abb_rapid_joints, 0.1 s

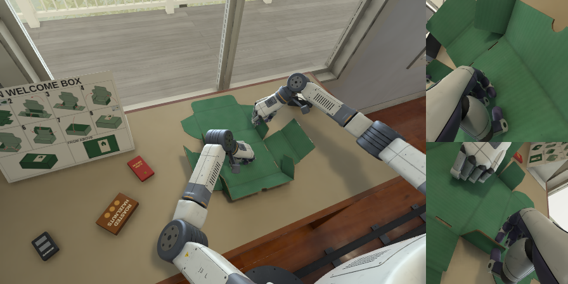R joints 64 20 -54 48 88 -75 -75, 678 -130 50, 9 0 -100, 2 100 0, 3, tips 17 33 106, 19 57 108, 6 44 74, -10 40 66, -22 39 60. L joints 46 20 -52 78 75 -73 -53, 546 17 -5, 1 -1 -100, 2 100 -1, 7, tips 17 -31 103, 18 -64 104, 6 -43 72, -9 -41 64, -21 -40 58. Torso joints 658. Base. Camera 179 353 775, 52 -28 -80, -37 -92 9
T_ROB_R: MoveAbsJ [64.1,19.8,-54.1,47.6,88.4,-74.9,-75.1], vmax, fine, tool0;
T_ROB_R: g_MoveTo 3.0;
T_ROB_R: Set_thumb [17.4,32.6,106.5];
T_ROB_R: Set_index [18.7,57.5,108.1];
T_ROB_R: Set_middle [6.3,43.6,74.2];
T_ROB_R: Set_ring [-10.1,40.5,65.7];
T_ROB_R: Set_little [-21.6,39.0,59.6];
T_ROB_L: MoveAbsJ [46.2,19.5,-51.8,77.8,75.0,-72.5,-53.2], vmax, fine, tool0;
T_ROB_L: g_MoveTo 7.0;
T_ROB_L: Set_thumb [17.1,-31.4,102.6];
T_ROB_L: Set_index [18.2,-63.7,103.7];
T_ROB_L: Set_middle [6.3,-43.1,72.2];
T_ROB_L: Set_ring [-9.5,-40.8,64.2];
T_ROB_L: Set_little [-20.9,-39.5,58.0];
Set_torso [658.4];
Set_base [0.0,0.0,0.0];

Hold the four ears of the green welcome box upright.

T_ROB_R: MoveAbsJ [64.4,19.2,-54.1,46.1,88.4,-74.9,-75.9], vmax, fine, tool0;
T_ROB_R: g_MoveTo 0.0;
T_ROB_R: Set_thumb [17.5,36.0,106.4];
T_ROB_R: Set_index [18.7,52.5,108.1];
T_ROB_R: Set_middle [6.2,43.9,73.8];
T_ROB_R: Set_ring [-10.3,40.6,65.1];
T_ROB_R: Set_little [-21.4,39.1,60.0];
T_ROB_L: MoveAbsJ [45.6,19.3,-52.4,76.3,74.7,-72.3,-54.4], vmax, fine, tool0;
T_ROB_L: g_MoveTo 12.9;
T_ROB_L: Set_thumb [17.0,-26.9,105.8];
T_ROB_L: Set_index [17.2,-65.9,107.5];
T_ROB_L: Set_middle [6.3,-43.2,72.5];
T_ROB_L: Set_ring [-9.5,-40.8,63.6];
T_ROB_L: Set_little [-21.4,-39.9,57.4];
Set_torso [657.5];
Set_base [0.0,-0.1,0.0];
